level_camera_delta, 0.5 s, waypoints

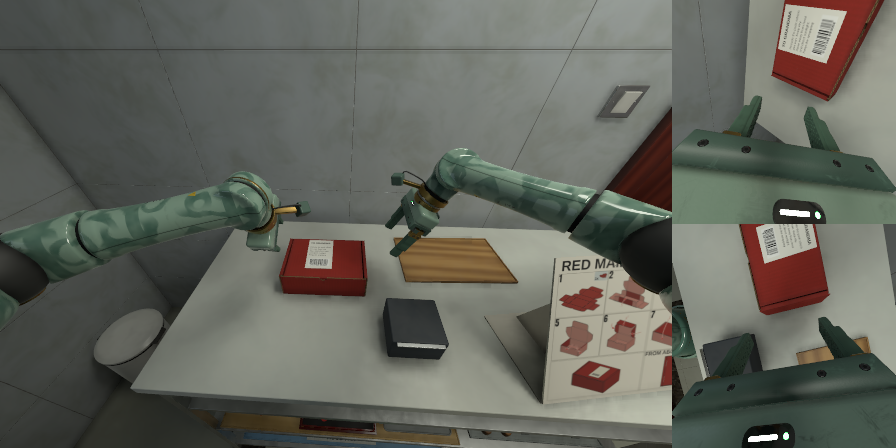R 146 378 437, -46 89 6, 6 -3 100, 92. L -146 361 426, 1 82 57, -3 57 -82, 60. Base. Head 1 38. Camera 1365, 0 61 79, 100 0 0

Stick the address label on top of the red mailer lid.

done
